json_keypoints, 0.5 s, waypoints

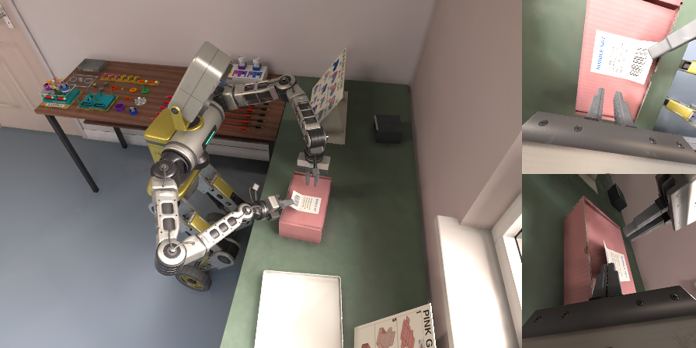R 447 -74 869, 59 72 -37, 49 4 87, 0. L 506 19 904, 2 -8 -100, -100 -6 -2, 18. Base. Camera 666 -851 1942, -26 61 -75, 94 34 -5
{"right": {"points": [376.7, -160.5, 912.8, 442.4, -74.7, 859.7, 452.4, -73.9, 877.3]}, "left": {"points": [503.6, 28.7, 1023.1, 487.2, 17.4, 903.2, 525.4, 19.8, 903.9]}, "base": [0.0, 0.0, 0.000]}

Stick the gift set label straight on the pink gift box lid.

{"right": {"points": [376.0, -161.0, 913.4, 438.6, -75.4, 855.0, 454.6, -74.1, 883.0]}, "left": {"points": [524.1, -21.2, 977.4, 509.6, -22.8, 856.8, 547.7, -19.8, 858.3]}, "base": [-0.1, 0.0, 0.000]}
